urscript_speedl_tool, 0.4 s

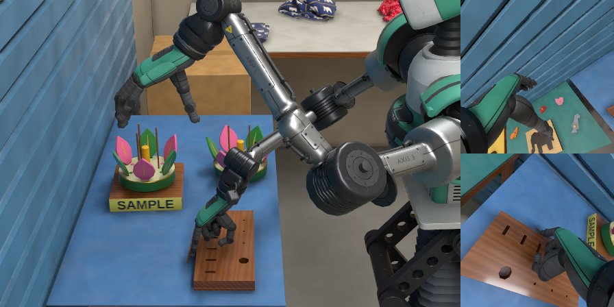R -36 999 1431, 26 96 -4, -96 27 9, 25, tips 18 41 105, 22 117 119, 7 45 64, -10 42 58, -21 41 53. L -127 525 1139, -1 100 0, 100 1 -3, 96, tips 15 12 123, 21 -106 124, 4 -106 125, -13 -107 122, -28 -104 102. Base. Camera 1831, -1 47 89, 100 1 0

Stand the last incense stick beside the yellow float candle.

speedl(in_tool([0.001, 0.001, 0.017, 0.00, 0.00, 0.00]), a=5) # right
rq_move(186) # right
set_thumb([0.000, 0.000, 0.000]) # right
set_index([0.003, 0.010, -0.006]) # right
set_middle([0.000, 0.000, 0.000]) # right
set_ring([0.000, 0.000, 0.000]) # right
set_little([0.000, 0.000, 0.000]) # right
speedl(in_tool([0.000, 0.000, 0.000, 0.00, 0.00, 0.00]), a=5) # left
rq_move(0) # left
set_thumb([0.000, 0.000, 0.000]) # left
set_index([0.000, 0.000, 0.000]) # left
set_middle([0.000, 0.000, 0.000]) # left
set_ring([0.000, 0.000, 0.000]) # left
set_little([0.000, 0.000, 0.000]) # left
set_base([0.000, 0.000, 0.000])
